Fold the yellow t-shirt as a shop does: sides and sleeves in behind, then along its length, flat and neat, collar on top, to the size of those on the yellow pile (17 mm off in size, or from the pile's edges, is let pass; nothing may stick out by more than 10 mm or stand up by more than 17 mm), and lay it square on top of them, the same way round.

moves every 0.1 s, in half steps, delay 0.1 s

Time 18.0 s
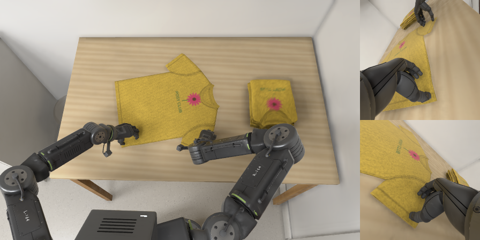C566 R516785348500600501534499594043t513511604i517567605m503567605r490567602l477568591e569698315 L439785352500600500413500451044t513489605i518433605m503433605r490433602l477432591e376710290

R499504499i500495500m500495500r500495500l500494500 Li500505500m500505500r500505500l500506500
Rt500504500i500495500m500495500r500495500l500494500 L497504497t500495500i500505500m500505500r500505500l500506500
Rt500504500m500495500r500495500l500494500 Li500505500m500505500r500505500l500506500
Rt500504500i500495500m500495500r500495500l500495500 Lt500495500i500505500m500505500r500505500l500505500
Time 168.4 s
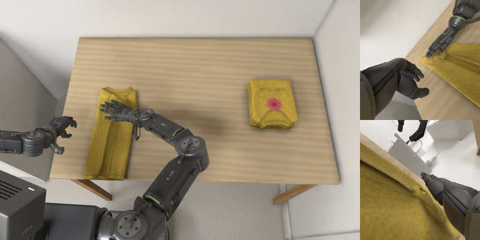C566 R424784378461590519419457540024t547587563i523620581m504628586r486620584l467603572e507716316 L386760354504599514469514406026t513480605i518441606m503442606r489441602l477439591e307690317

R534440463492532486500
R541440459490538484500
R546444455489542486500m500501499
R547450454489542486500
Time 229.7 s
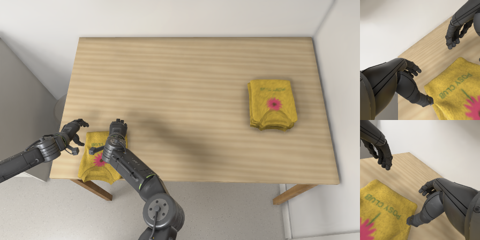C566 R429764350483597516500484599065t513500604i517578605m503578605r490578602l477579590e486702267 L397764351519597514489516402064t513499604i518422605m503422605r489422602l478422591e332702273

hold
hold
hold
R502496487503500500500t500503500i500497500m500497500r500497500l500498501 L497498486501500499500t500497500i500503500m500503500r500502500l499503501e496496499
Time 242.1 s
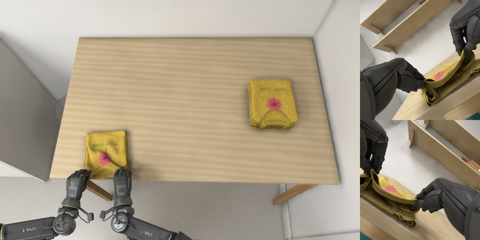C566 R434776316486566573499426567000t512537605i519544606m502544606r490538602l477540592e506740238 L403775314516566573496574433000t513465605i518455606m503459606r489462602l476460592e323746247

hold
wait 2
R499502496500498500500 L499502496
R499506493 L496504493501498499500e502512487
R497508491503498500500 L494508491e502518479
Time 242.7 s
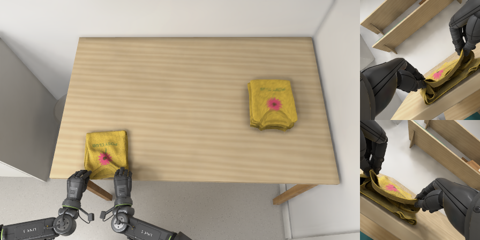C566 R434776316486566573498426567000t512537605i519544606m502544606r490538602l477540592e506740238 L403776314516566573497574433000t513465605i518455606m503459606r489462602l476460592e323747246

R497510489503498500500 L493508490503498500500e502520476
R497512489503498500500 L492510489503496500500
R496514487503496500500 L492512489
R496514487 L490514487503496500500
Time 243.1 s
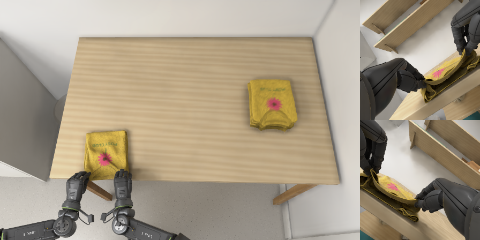C566 R434778314485566574498425566000t512537605i519544606m502544606r490538602l477540592e506741237 L401778313515565574498575434000t513465605i518455606m503459606r489462602l476460592e323750243

R496512487503496500500 L492512489e500512483
R497512489 L490512487503498500500e500516477
R497512489503498500500 L493510487503498500500e502518476
R496512490 L493510487503498500500
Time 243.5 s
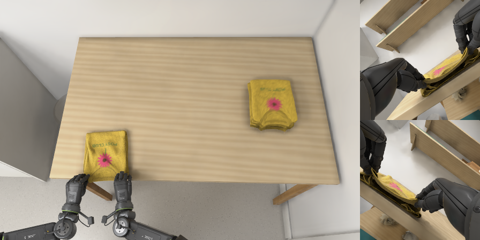C566 R433780313483565575496424565000t512537605i519544606m502544606r490538602l477540592e506742236 L400780311513564575499576435000t513465605i518455606m503459606r489462602l476460592e323752240

R497508491503498500500 L494508491
R497506494 L496506493
R499502496
hold
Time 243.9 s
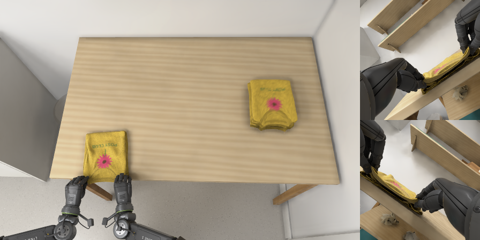C566 R433782312483564575496423564000t512537605i519544606m502544606r490538602l477540592e505743236 L399781310513564576499577436000t513465605i518455606m503459606r489462602l476460592e323753238

hold
Rt506533481r500501500 Lt504465480i498521490r500499500
Rt504520490i498491496m501499498r499508501l497507502 Lt502478490i499510496m500501498r499491502l497493502
Rt501490500i499516502m501513500r498523502l497523503 Lt500508499i500486501m500481500r497476503l497479502
Rt501473501i500528500m501529500r499533500l501532500 Lt500524500i500473500m500466501r499468501l500468499
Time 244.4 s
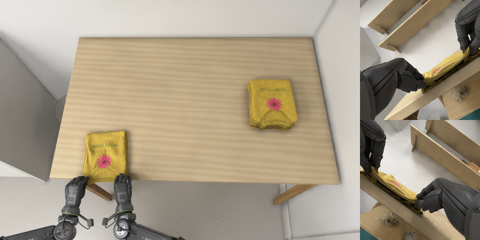C566 R432782311483564575496423564000t512537605i518545606m503546606r489543603l475544593e505743236 L399781310513564576499577436000t513464605i518454607m503457606r489457603l474455593e323753238

Rt501465500i499525499m501527500r500525499l503526498 Lt500534500i499472498m501472500r500474499l503477499
Ri499516498m500516499r502512498l503514497 Lm501487499r502487498l502486498
Rt500488498i500508498m500506499r501506499l501507498 Lt499512499i500493499m500495498r502494498l502494499
Rt500497499i500503499 Li500499500l501496499
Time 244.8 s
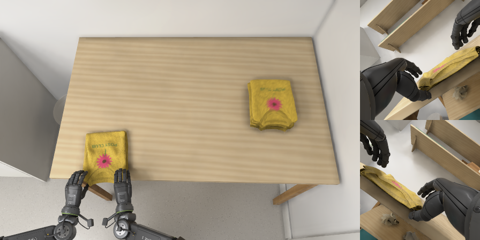C566 R432782311483564575496423564055t513505605i517572606m503573605r489571602l476574592e505743236 L399781310513564576499577436056t513495605i517425605m504428606r488427603l475427592e323753238

Rr500503500
Lm500499500
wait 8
R500498500497500500500
L500498500497498500500
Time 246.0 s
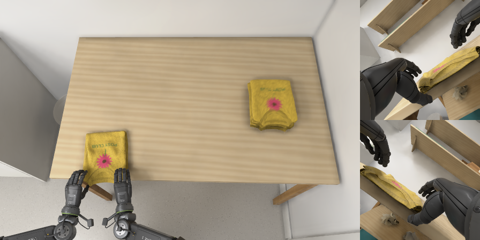C566 R432782311483564575496423564057t513504604i517574605m503575605r490575602l476577591e505743236 L399781310513564576499577436058t512496605i518425605m503425605r489425602l476424591e323753238

R501496501494500500500 L500498500494498500500
R501496501493500499500 L501498499492500500500
R503494503490500499500 L501498499490500499500
R503494503489500500500 L501496499489500500500
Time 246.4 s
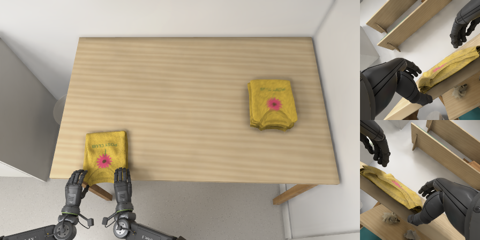C566 R433782312483566573495426567057t513504604i517574605m503575605r490575602l476577591e506742236 L399781310512566574500574433058t512496605i518425605m503425605r489425602l476424591e323753238

R503494503487500498500 L500496500489500500500
R504496504487500498500 L500496500487500501500
R503494506487500498500 L500496500486500500500
R503494506486500500500 L501496499486500500500
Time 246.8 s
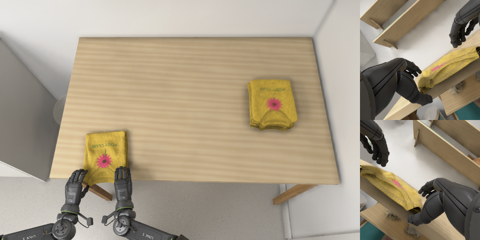C566 R433781313483571568495431572057t513504604i517574605m503575605r490575602l476577591e507740237 L399781310512571569500570428058t512496605i518425605m503425605r489425602l476424591e323752239

R501494504486502500500 L501496499486500500500
R503496503487500498500 L501496501486500500500
R503496503489500500500 L501496501489500500500
R501496501492500500500
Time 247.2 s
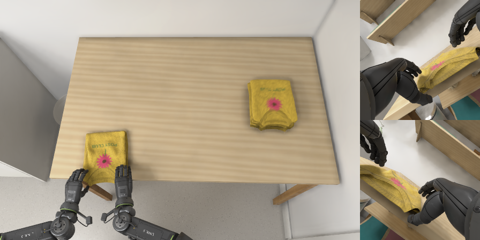C566 R434781313484576563495436576057t513504604i517574605m503575605r490575602l476577591e508739238 L400781310512576564500564423058t512496605i518425605m503425605r489425602l476424591e322752240

hold
hold
hold
hold
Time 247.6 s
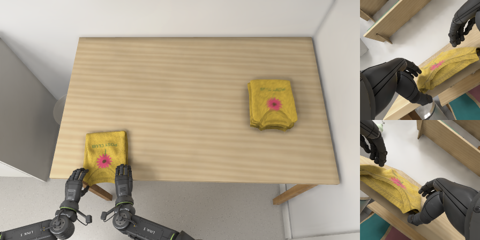C566 R434781314484578560495439579057t513504604i517574605m503575605r490575602l476577591e508738239 L400781310512578561500562421058t512496605i518425605m503425605r489425602l476424591e322751240

hold
R500498500
hold
R500500500
R500500500
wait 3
R499502499 L499502499
R499506499e494498506 L499506499
R499510499 L499512499
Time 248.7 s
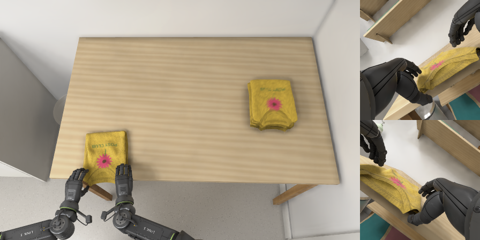C566 R434781314484578560495439579057t513504604i517574605m503575605r490575602l476577591e508738239 L400781310512578561500562421058t512496605i518425605m503425605r489425602l476424591e323751240

R497514497501500499500 L499514499
R497516497 L499516499499500499500
R497516497 L497516497
R499516499 L497518497
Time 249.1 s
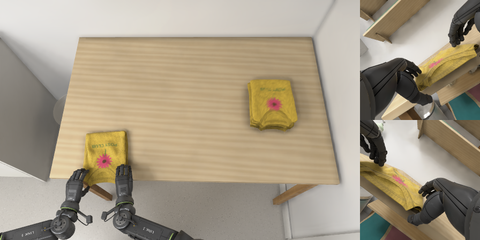C566 R434784314484578560495438579057t513504604i517574605m503575605r490575602l476577591e507739239 L399784310513578561500562421058t512496605i518425605m503425605r489425602l476424591e323752240

R499516499 L497516497
R499514499 L500514497
R499512499 L500512497
hold
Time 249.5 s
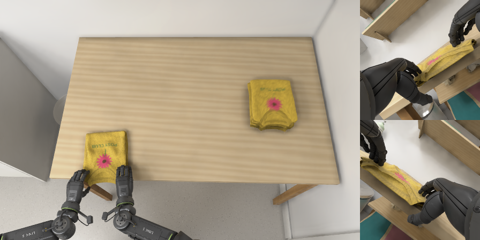C566 R433786314484578560495438579057t513504604i517574605m503575605r490575602l476577591e506740239 L399786310513578561500561421058t512496605i518425605m503425605r489425602l476424591e323753239

R499504499 L499504499
hold
hold
hold
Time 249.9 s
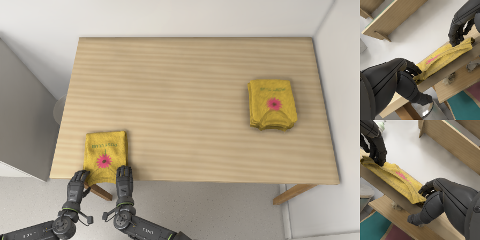C566 R433787314484578560495438579057t513504604i517574605m503575605r490575602l476577591e505740239 L399787310513578561500561421058t512496605i518425605m503425605r489425602l476424591e323753239

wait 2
R499500499 L501502499m500501500
hold
R499502499 L501504499
hold
R500502497 L499504499
